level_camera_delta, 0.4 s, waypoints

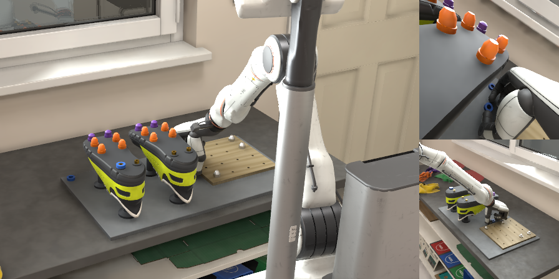R -43 971 1788, -11 99 -4, -66 -4 75, 13, tips 25 42 154, 25 91 157, 9 62 105, -14 57 94, -30 56 85. Base. Camera 981, 2 44 90, 100 -4 0

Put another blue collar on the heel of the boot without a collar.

R500501500500500500487t500510501i500494500m500500500r500500500l500500499
